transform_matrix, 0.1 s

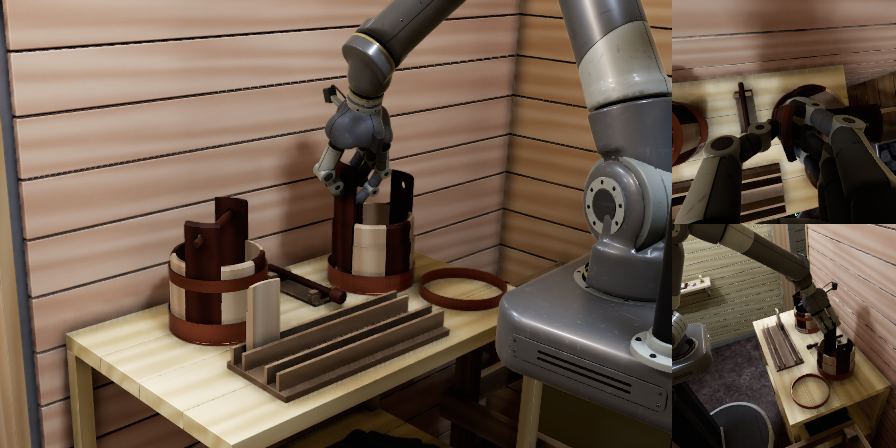R 671 -134 197, 37 -19 -91, -25 -96 10, 2, tips 0 -16 175, 30 13 178, 0 9 178, -30 14 178. Base. Camera -373 1008 630, 65 -69 -31, -73 -69 2
matrix: 0.896 -0.247 0.369 0.671 -0.186 -0.963 -0.194 -0.134 0.403 0.105 -0.909 0.197; gripper: 0.002; thumb: 0.000 -0.016 0.175; index: 0.030 0.013 0.178; middle: 0.000 0.009 0.178; ring: -0.030 0.014 0.178
base: 0.000 0.000 0.000

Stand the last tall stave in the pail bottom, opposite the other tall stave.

matrix: 0.896 -0.247 0.369 0.670 -0.186 -0.963 -0.194 -0.132 0.403 0.105 -0.909 0.193; gripper: 0.000; thumb: 0.000 0.010 0.161; index: 0.030 -0.001 0.172; middle: 0.000 -0.004 0.171; ring: -0.030 -0.002 0.171
